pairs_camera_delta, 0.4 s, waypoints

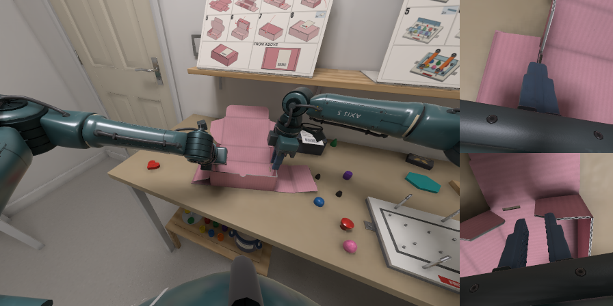R 151 34 511, -8 77 63, -7 63 -78, 21. L -59 27 551, 6 19 98, 100 6 -7, 0. Base. Camera 412, 0 -79 -62

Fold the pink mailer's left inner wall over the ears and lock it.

R: position x=+0 y=+7 z=-6 rotation rx=+3.3 ry=+0.2 rz=-0.8 grip=+1 | L: position x=+5 y=-56 z=-21 rotation rx=-13.1 ry=-0.5 rz=+1.3 | base forward=+0 left=+0 turn_left=+0.0
